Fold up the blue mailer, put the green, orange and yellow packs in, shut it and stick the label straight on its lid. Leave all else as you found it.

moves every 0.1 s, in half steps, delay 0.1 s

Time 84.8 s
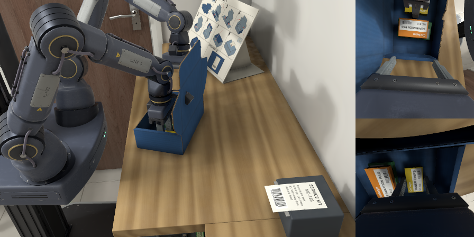C535 R476664460500600500468500405054e432559416 L488649501492596475405500532099e433561555

hold
hold
R497458499
R497418499
R498400501
R497406495499500498460
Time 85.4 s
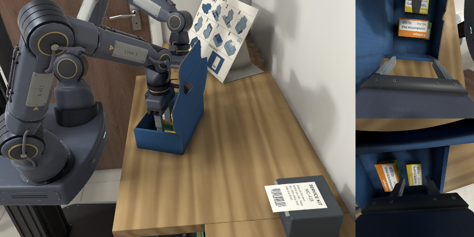C535 R476651460500600500468500405054e425555413 L488649501492596475405500532099e433561555

R487416475501502488460
R476434454500502479460
R471448436501500472500
R472456422503502467460
R491462414503504467471
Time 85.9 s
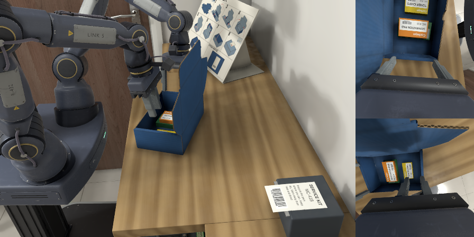C535 R470632444524597502467510406007e400548401 L488649501492596475405500532099e433561555

R511462410501504468500
R531462409500504470500
R545464410501504472500
R557470420501504477500
R563476435501502481500
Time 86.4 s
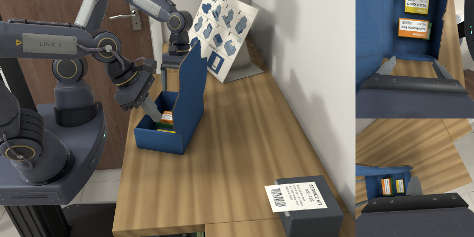C535 R482623421548588502468520407000e383549396 L488649501492596475405500532099e433561555

R565488470501500488500
R561500504
R541510535
R516512552
R480508543
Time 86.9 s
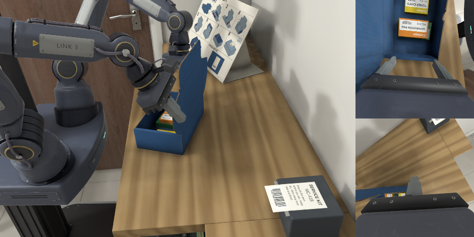C535 R493624425550586502468521407000e393549398 L488649501492596475405500532099e433561555

R448504525
R438500524
R445498536
R456498550
R470500559
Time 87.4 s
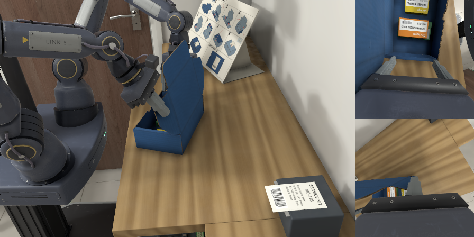C535 R479624436551586502468521407000e385549396 L488649501491596475406500533099e433561555

R487500566
R503500569
R521500566
R536500560
R548502540
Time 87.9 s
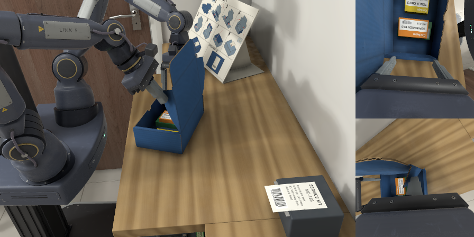C535 R482624450551586501468520408000e397548401 L488649501491597475406500533099e433561554

R558500524
R556500507
R549500499
R529498496
R503496496
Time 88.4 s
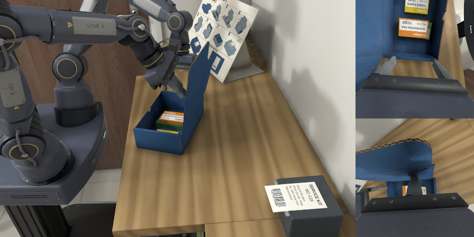C535 R495625452550586502468521407000e407549405 L488649501491596475406500533099e433561555

R457484500
R417472501500496500500
R398480491496474497500
R403498479494450497540
R426514476491436496540
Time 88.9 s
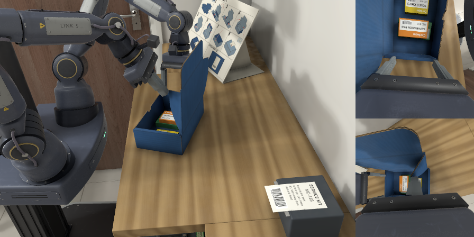C535 R476621450551586510487519403000e388548397 L488649501491596475406500533099e433561554

R453522475491430496540
R474528477489430497540
R486528478489432497540
R492530477491432496540
R493530479491432496540
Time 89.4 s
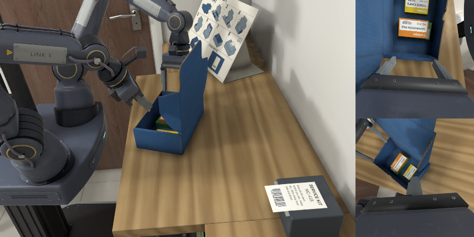C535 R468628444540586532548510413000e379549395 L488649501491596475406500533099e433561555

R495534482490428494540
R497536490490430494540
R503546501490430494540
R507554514491434496540
R507558514492454498540
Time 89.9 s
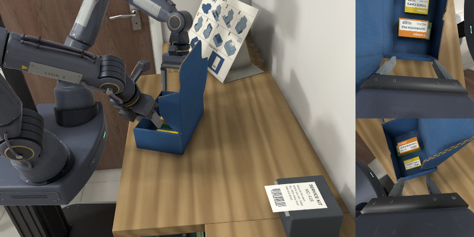C535 R469642443516588545593501464079e394549397 L488649501491596475406500533099e433561555

R503552510496482497528
R499544503
R498530501
R497516499
R497514499498500501500
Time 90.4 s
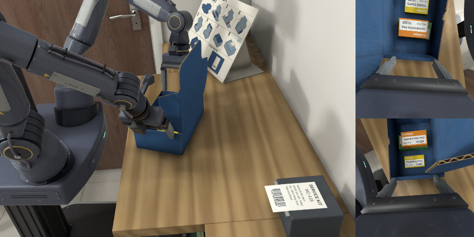C535 R470649444516588545595500467100e401550398 L488649501491596475406500533099e433561554

hold
hold
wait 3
L508474502501500497460
L522434507500500491460
L545418517495494473460
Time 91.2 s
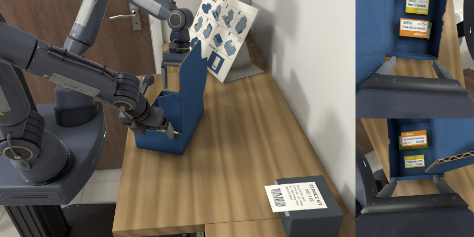C535 R470649444516588546595500467100e401550398 L490642501494597475406503533100e431560554

L569426531488490456500
L581434541486488448460
L582438540487488450460
L584446526488488456460
L579460508492490468460
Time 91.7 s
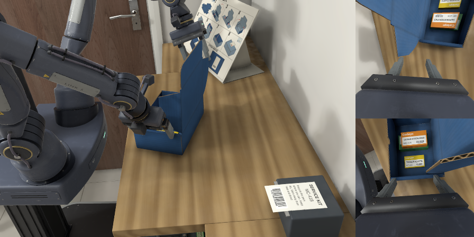C535 R470649444516588546595500467100e401550398 L513624510539586466414547520040e419556558

L565480481497494481460
L541498458499498494467
L508510446499500498500
L480512449
L458508481
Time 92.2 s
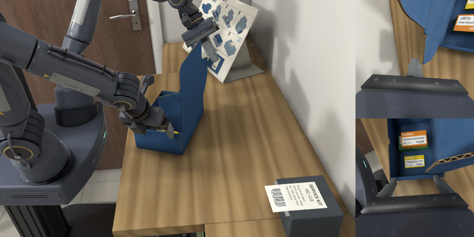C535 R470649444516588546595500467100e401550398 L519624500544583465416552518000e425557555

L446502513
L435500519
L433500506
L434500487
L439500471
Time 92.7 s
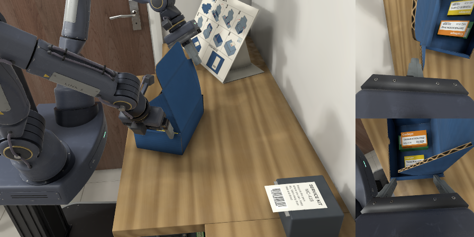C535 R470649444516588546595500468100e401550398 L502624501544583465416552518000e411552556

L449500455
L460500442
L473506424
L488514409
L507522406
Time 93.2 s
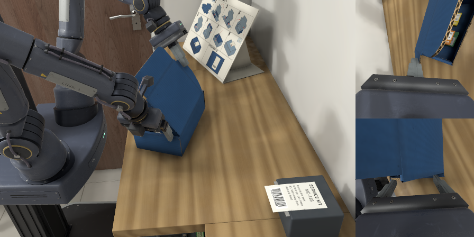C535 R469649441517589542593499463100e400549398 L497620492548582468418554517000e407550554

R504502498500500500500 L503502496500500500510
L495502507500500500505
hold
hold
hold
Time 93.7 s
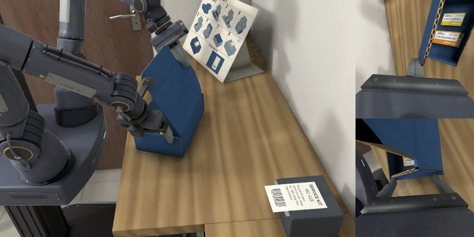C535 R469649440516589543593501463100e399550398 L497620492548582468418555517000e407551554

L506502508497502504500
L515502519497504506500
R498502501499500498500 L523502526498502505500
L529504525500502504500
L539506522499502503500
